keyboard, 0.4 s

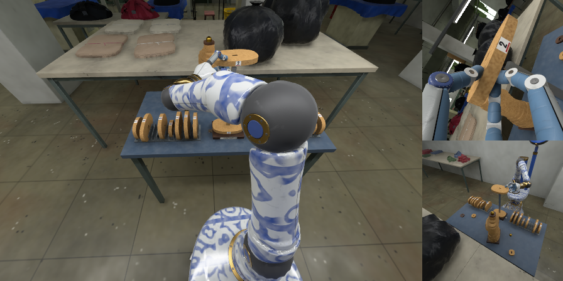R 48 257 596, 62 -4 79, 2 100 3, 11, tips 0 -21 147, 8 6 143, -5 7 143. Base. Head -7 49. Camera 644, 0 75 66, 100 0 0

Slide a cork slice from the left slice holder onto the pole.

> a2 f15 w3 i1 e5 j1 x11 thumb 0 -2 1 index -1 4 1 middle 1 4 1
